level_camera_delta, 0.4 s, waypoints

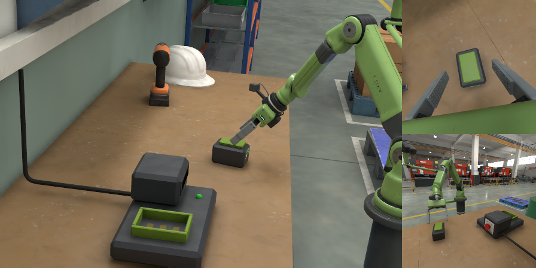R 165 647 1629, -61 76 22, 33 0 94, 97. Camera 744, 3 37 93, 100 -7 0

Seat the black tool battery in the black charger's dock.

R497507501500500500506
